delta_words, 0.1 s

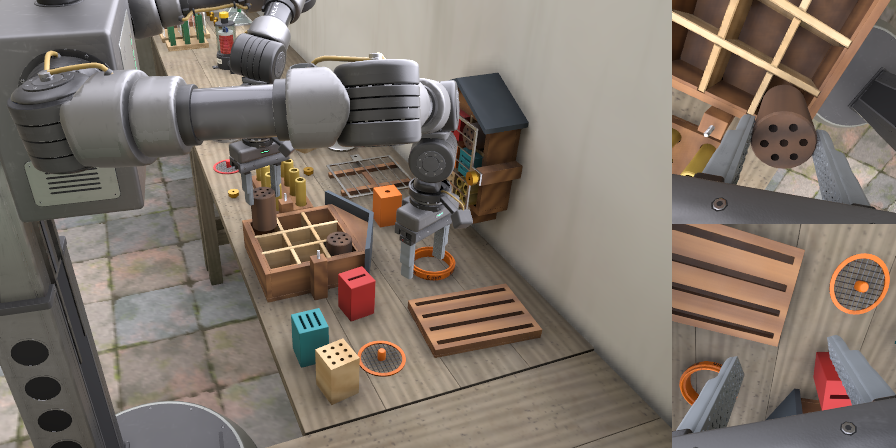R 152 638 875, 0 100 0, -73 0 -68, 74. L -153 634 1105, 0 100 0, -82 0 -57, 50. Base. Camera 1585, 0 54 84, 100 0 0

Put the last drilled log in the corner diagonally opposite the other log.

R right 0 L down 2 away 1 tipaway 0 close 10 B500500500
